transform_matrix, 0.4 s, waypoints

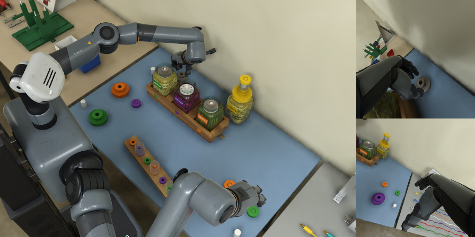R 338 -503 330, 0 0 -100, 100 0 0, 96, tips 17 -13 122, 29 106 123, 6 107 125, -18 107 121. L 677 172 57, 1 0 -100, 1 -100 0, 38, tips 17 -19 124, 26 -74 125, 6 -74 125, -13 -40 66. Base. Camera -1 -706 1207, 35 47 -81, 81 -58 1
right matrix: -0.001 1.000 0.000 0.338 1.000 0.001 0.000 -0.503 0.000 0.000 -1.000 0.330; gripper: 0.096; thumb: 0.017 -0.013 0.122; index: 0.029 0.106 0.123; middle: 0.006 0.107 0.125; ring: -0.018 0.107 0.121
left matrix: 1.000 0.006 0.006 0.677 0.006 -1.000 -0.003 0.172 0.006 0.003 -1.000 0.057; gripper: 0.038; thumb: 0.017 -0.019 0.124; index: 0.026 -0.074 0.125; middle: 0.006 -0.074 0.125; ring: -0.013 -0.040 0.066
base: 0.000 0.000 0.000

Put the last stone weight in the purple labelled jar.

left matrix: 1.000 0.003 0.006 0.679 0.003 -1.000 -0.002 0.178 0.006 0.002 -1.000 0.037; gripper: 0.028; thumb: 0.017 -0.025 0.124; index: 0.026 -0.069 0.125; middle: 0.006 -0.069 0.125; ring: -0.013 -0.040 0.067
